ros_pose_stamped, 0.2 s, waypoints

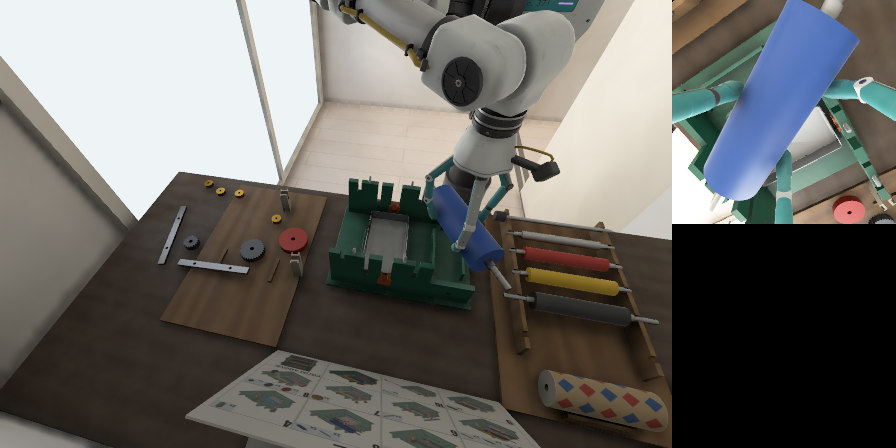R 560 -145 198, 3 1 -100, 48 -88 1, 76, tips 0 -45 201, 39 21 200, -38 22 200. Base. Camera 947 -266 644, -61 -17 -77, -22 97 -4
pose: {position: {x: 0.5597, y: -0.1452, z: 0.1982}, orientation: {x: -0.969, y: -0.247, z: -0.018, w: 0.002}}
gripper: {position: 0.0758}
thumb: {thumb_x: 0.0000, thumb_y: -0.0453, thumb_z: 0.2009}
index: {index_x: 0.0388, index_y: 0.0213, index_z: 0.2001}
middle: {middle_x: -0.0375, middle_y: 0.0218, middle_z: 0.1996}
base: {forward: 0.0000, left: 0.0000, turn_left: 0.000}

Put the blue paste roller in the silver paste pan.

pose: {position: {x: 0.5234, y: -0.2199, z: 0.1994}, orientation: {x: -0.996, y: -0.090, z: -0.018, w: -0.001}}
gripper: {position: 0.0618}
thumb: {thumb_x: 0.0000, thumb_y: -0.0281, thumb_z: 0.1987}
index: {index_x: 0.0294, index_y: 0.0095, index_z: 0.1985}
middle: {middle_x: -0.0284, middle_y: 0.0088, middle_z: 0.1972}
base: {forward: 0.0000, left: 0.0003, turn_left: 0.000}
